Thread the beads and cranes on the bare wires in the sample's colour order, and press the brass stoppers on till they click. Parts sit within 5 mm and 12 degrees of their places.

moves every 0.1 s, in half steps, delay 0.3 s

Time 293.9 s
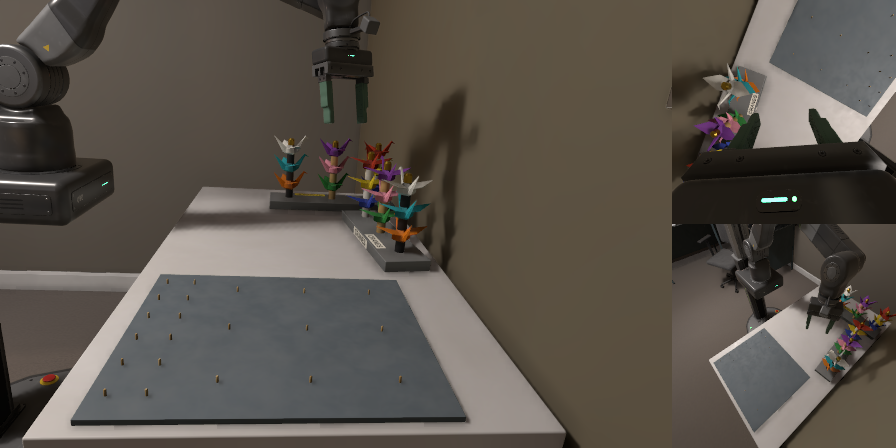C517 R507521477513598483421500438070e415427499

hold
hold
hold
hold
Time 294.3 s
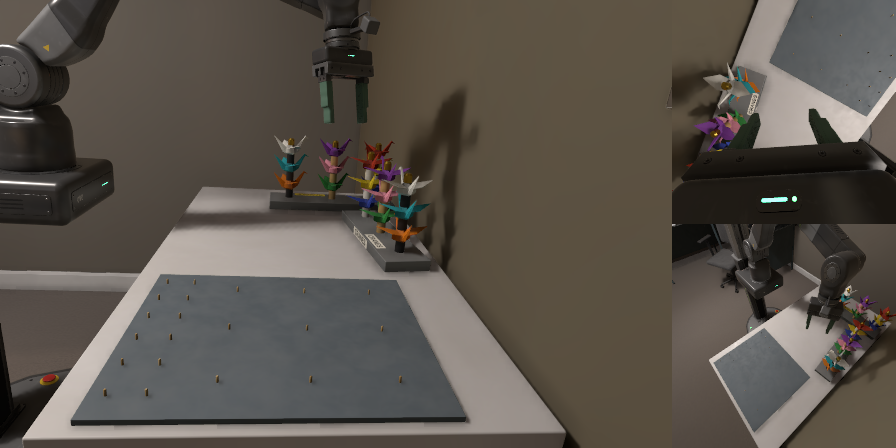C517 R507521477512598483421500438070e415427499

hold
hold
hold
hold
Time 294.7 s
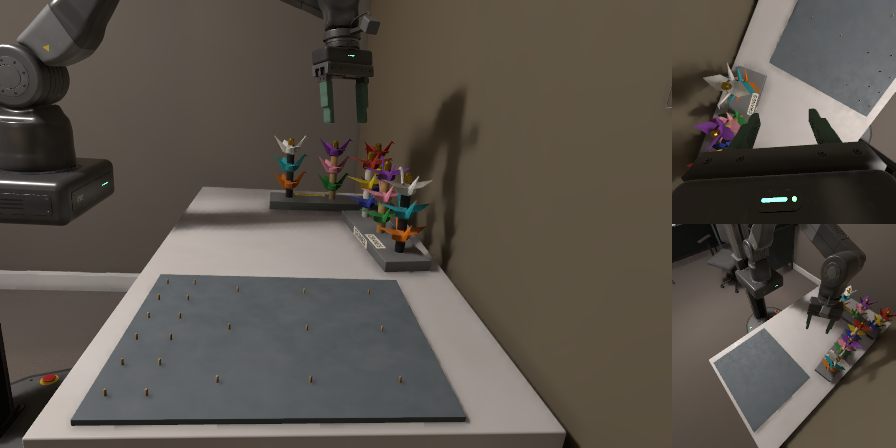C517 R507521477512598483421500438070e415427499

done
